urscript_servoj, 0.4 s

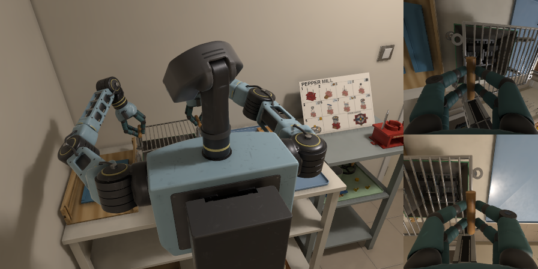R joints 92 1 -76 43 -99 101 -51, 593 -38 285, 0 0 -100, 3 -100 0, 9, tips 19 -12 130, 19 13 130, -19 13 131, -19 -12 131. L joints 76 35 -54 66 -94 101 -60, 587 212 283, 1 -35 -94, 2 -94 35, 9, tips 19 13 130, 19 -12 131, -19 -12 131, -19 13 131. Torso joints 798. Base. Camera -457 115 897, 83 -13 -54, -19 -98 -6
servoj([1.6077, 0.0202, -1.3236, 0.7452, -1.7324, 1.7659, -0.8863]) # right
rq_move(235) # right
set_thumb([0.019, -0.012, 0.130]) # right
set_index([0.019, 0.013, 0.130]) # right
set_middle([-0.019, 0.013, 0.131]) # right
set_ring([-0.019, -0.012, 0.131]) # right
servoj([1.3319, 0.6176, -0.9352, 1.1580, -1.6441, 1.7604, -1.0557]) # left
rq_move(234) # left
set_thumb([0.019, 0.013, 0.130]) # left
set_index([0.019, -0.012, 0.131]) # left
set_middle([-0.019, -0.012, 0.131]) # left
set_ring([-0.019, 0.013, 0.131]) # left
set_torso([0.798])
set_base([0.000, 0.000, 0.0000])

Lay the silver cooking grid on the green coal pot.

servoj([1.5972, -0.0316, -1.3352, 0.6808, -1.7428, 1.7359, -0.8685]) # right
rq_move(255) # right
set_thumb([0.019, 0.010, 0.118]) # right
set_index([0.019, -0.020, 0.108]) # right
set_middle([-0.019, -0.022, 0.108]) # right
set_ring([-0.019, 0.022, 0.108]) # right
servoj([1.3399, 0.5956, -0.9513, 1.0674, -1.6604, 1.7539, -1.1502]) # left
rq_move(255) # left
set_thumb([0.019, -0.009, 0.119]) # left
set_index([0.019, 0.022, 0.108]) # left
set_middle([-0.019, 0.022, 0.108]) # left
set_ring([-0.019, -0.022, 0.108]) # left
set_base([0.000, 0.000, 0.0001])
